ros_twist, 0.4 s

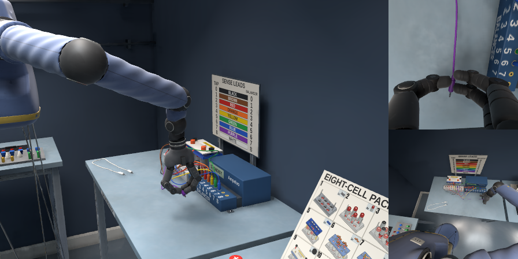R 613 -549 86, 7 0 -100, 100 -3 7, 2, tips 0 -15 159, 15 9 160, -15 11 161. Base. Camera 91 -1854 690, 39 89 -25, 91 -41 -2

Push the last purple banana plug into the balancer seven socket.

twist: {linear: {x: 0.049, y: -0.011, z: 0.043}, angular: {x: 0.77, y: -0.79, z: -0.70}}
gripper: {position: 0.000}
thumb: {thumb_x: 0.000, thumb_y: 0.005, thumb_z: -0.003}
index: {index_x: 0.000, index_y: -0.006, index_z: 0.000}
middle: {middle_x: 0.000, middle_y: -0.007, middle_z: -0.002}
cmd_vel: {linear: {x: 0.000, y: 0.000}, angular: {z: 0.004}}
